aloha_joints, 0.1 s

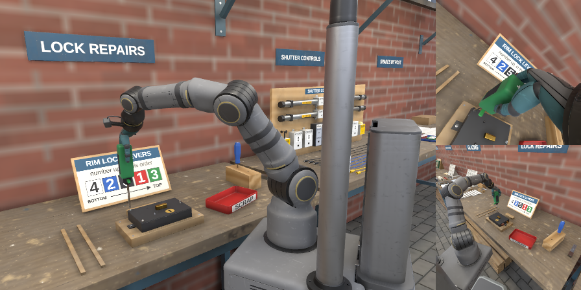R joints 127 -31 123 77 4 55 42, 584 66 1129, 3 4 -100, 82 -58 0, 37, tips 13 13 105, 20 63 105, 5 63 105. Torso joints 572. Base. Camera -126 743 1352, 47 -86 -20, -88 -47 -3
[2.212, -0.539, 2.144, 1.337, 0.074, 0.952, 0.735, 0.46, 0.013, 0.013, 0.105, 0.020, 0.063, 0.105, 0.005, 0.063, 0.105, 0.572, 0.000, 0.000, 0.000]

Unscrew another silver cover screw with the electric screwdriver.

[2.214, -0.537, 2.142, 1.327, 0.075, 0.962, 0.732, 0.27, 0.014, 0.031, 0.102, 0.019, 0.054, 0.104, 0.005, 0.055, 0.103, 0.572, 0.000, 0.000, 0.000]
